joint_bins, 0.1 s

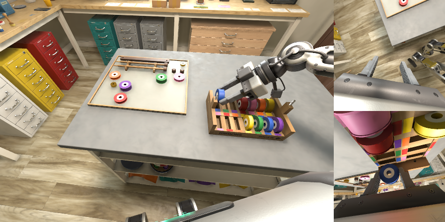R joints 89 85 -105 109 -56 50 -65, 402 -293 75, 23 63 -74, -94 35 0, 51. L joints 126 93 -101 132 -80 90 -15, 335 327 217, 31 -15 -94, -79 -59 -17, 61. Torso joints 421. Base. Head -14 52. Camera 113 -18 427, 60 -15 -79, -24 -97 0

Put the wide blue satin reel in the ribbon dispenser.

126 127 127 128 128 126 127 104 128 128 128 128 128 128 128 141 128 128 128 128 128 128
